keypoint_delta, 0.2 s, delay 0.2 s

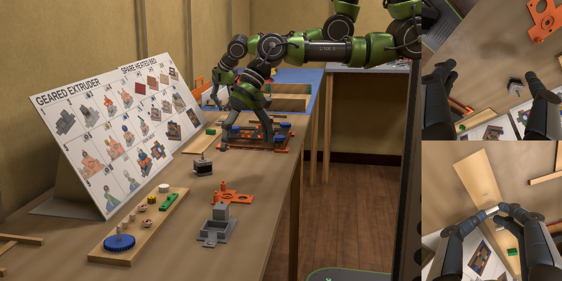R 43 384 1760, 3 100 -2, 84 -4 -54, 12, tips 0 -16 144, 12 19 147, -12 9 144. L 84 347 1174, 0 100 0, -87 0 -50, 122, tips 0 70 146, 12 -69 147, -12 -69 147. Base. Camera 444, -1 28 96, 100 2 0

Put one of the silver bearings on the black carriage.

R557488387512499494490500506t500507497i500489496m500500500 L500500500505500502497500497t500500500i500499500m500499500 B500500500
